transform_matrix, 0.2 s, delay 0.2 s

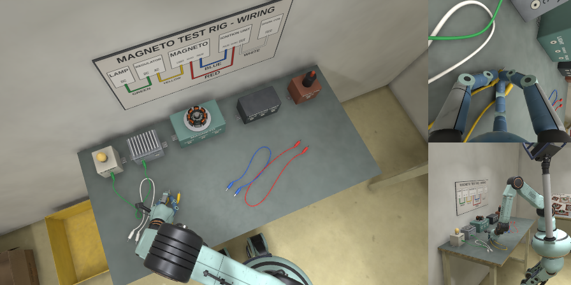R 397 214 837, 64 -35 -68, -12 -92 36, 5, tips 0 -12 146, 6 3 144, -11 8 147. Base. Camera 179 115 2003, 29 -13 -95, -38 -93 1
matrix: 0.759 -0.118 0.640 0.397 0.151 -0.925 -0.349 0.214 0.633 0.362 -0.684 0.837; gripper: 0.005; thumb: 0.000 -0.012 0.146; index: 0.006 0.003 0.144; middle: -0.011 0.008 0.147
base: 0.000 0.000 0.000

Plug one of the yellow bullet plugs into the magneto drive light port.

matrix: 0.756 -0.093 0.648 0.409 0.172 -0.927 -0.334 0.189 0.632 0.364 -0.684 0.874; gripper: 0.000; thumb: 0.000 -0.010 0.145; index: 0.007 0.004 0.144; middle: -0.009 0.004 0.144
